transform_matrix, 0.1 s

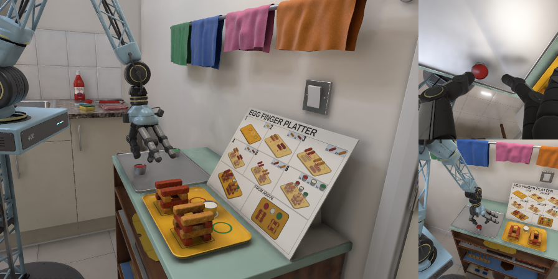R 507 25 939, 8 -7 -99, 70 -71 11, 55, tips 0 -40 176, 30 123 158, 0 38 178, -30 125 157. Camera 673 -961 1277, 6 96 -27, 100 -5 5
matrix: 0.712 0.697 0.081 0.507 0.702 -0.708 -0.073 0.025 0.006 0.109 -0.994 0.939; gripper: 0.055; thumb: 0.000 -0.040 0.176; index: 0.030 0.123 0.158; middle: 0.000 0.038 0.178; ring: -0.030 0.125 0.157

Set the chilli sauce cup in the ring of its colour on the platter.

matrix: 0.705 0.705 0.078 0.494 0.709 -0.702 -0.069 0.033 0.006 0.104 -0.995 0.932; thumb: 0.000 -0.039 0.176; index: 0.030 0.124 0.157; ring: -0.030 0.125 0.158
